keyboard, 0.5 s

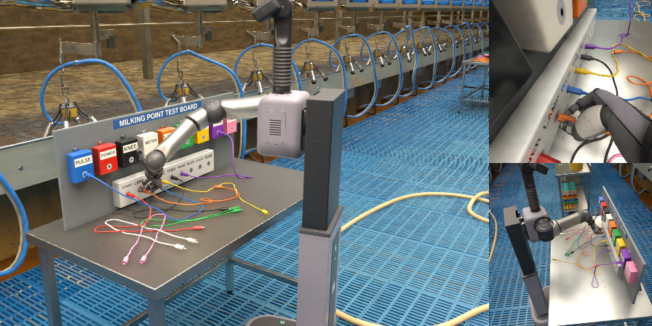R -394 655 1766, -71 67 19, 57 41 71, 1, tips 9 31 103, 13 51 106, 5 38 53, -8 36 47. Base. Camera 1530, 0 30 95, 100 0 0

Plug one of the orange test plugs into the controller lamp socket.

> d4 s3 x1 thumb -7 -26 12 index -6 33 17
